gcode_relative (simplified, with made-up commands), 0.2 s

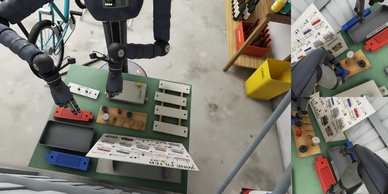R 490 -279 952, 0 0 -100, 94 35 0, 96, tips 15 -12 123, 24 105 124, 6 106 125, -10 40 67, -22 39 60. L 473 -84 947, 1 0 -100, -95 30 -1, 9, tips 15 -29 124, 16 -62 125, 7 -45 63, -10 -42 57, -22 -41 51. Camera 892 -66 1751, -41 16 -90, 21 97 8

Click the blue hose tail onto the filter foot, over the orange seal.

T2 G91 G1 X-37.6 Y12.6 Z13.2 A-0.2 B0.2 C-2.1 S0.0
T2 M100 (thumb) 0.5 -3.6 -1.5
T2 M100 (index) 0.6 3.4 -0.9
